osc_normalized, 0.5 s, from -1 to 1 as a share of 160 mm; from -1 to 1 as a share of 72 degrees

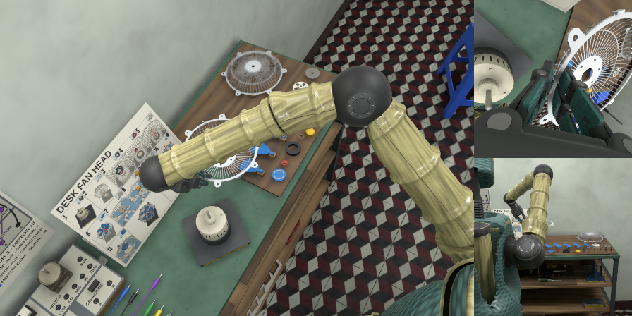R 784 31 199, 11 -48 -87, 19 -85 49, 11. Base. Camera 246 274 1201, 43 -30 -85, -71 -70 -11

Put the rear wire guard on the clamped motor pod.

[-0.093, 0.111, 0.067, 0.004, -0.002, -0.047, 1.00, 0.000, 0.000, -0.001]
